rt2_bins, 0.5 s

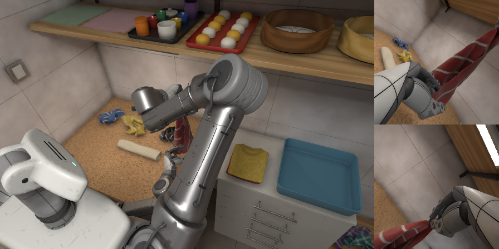R 608 -31 1218, 37 -32 -87, 93 16 33, 0, tips 18 47 133, 25 60 135, 6 57 134, -11 46 60. L 560 -57 995, 89 -40 -22, -41 -91 0, 23, tips 15 -31 134, 26 -70 136, 7 -70 136, -11 -43 71. Base. Camera -28 -374 1806, 64 33 -69, 41 -91 -5

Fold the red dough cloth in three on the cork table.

0 128 128 128 128 128 128 255 128 128 128 128 128 128 128 128 128 128 128 128 128 128 128 128 128 128 231 128 123 128 128 136 128 128 134 128 128 128 128 128 128 128
